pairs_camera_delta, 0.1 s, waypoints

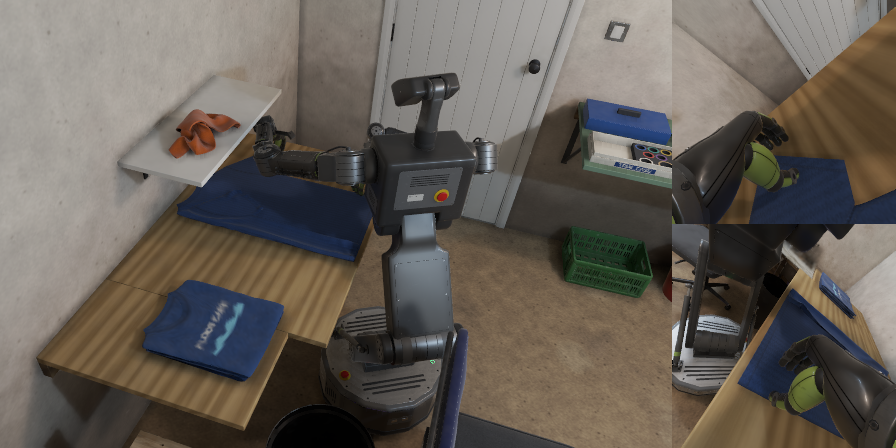R 118 -132 2138, -7 78 62, -31 57 -76, 41, tips 15 19 125, 21 75 126, 4 75 125, -13 75 122, -28 77 109. L -240 -293 2302, -10 73 68, -31 63 -72, 44, tips 15 -17 124, 21 -76 125, 4 -77 126, -13 -77 121, -28 -79 109. Base. Camera 1327, 7 -76 -65

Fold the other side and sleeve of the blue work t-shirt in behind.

R: position x=-2 y=+4 z=+4 rotation rx=-0.2 ry=+0.4 rz=+0.0 grip=-1 thumb thumb_x=+0 thumb_y=+0 thumb_z=+0 little little_x=+0 little_y=+0 little_z=+0 | L: position x=-24 y=-4 z=+2 rotation rx=+0.0 ry=-2.5 rz=-0.9 grip=-1 thumb thumb_x=+0 thumb_y=+0 thumb_z=+0 index index_x=+0 index_y=+0 index_z=+0 middle middle_x=+0 middle_y=+0 middle_z=+0 ring ring_x=+0 ring_y=+0 ring_z=+0 little little_x=+1 little_y=+0 little_z=+0 | base forward=+0 left=+0 turn_left=+0.0
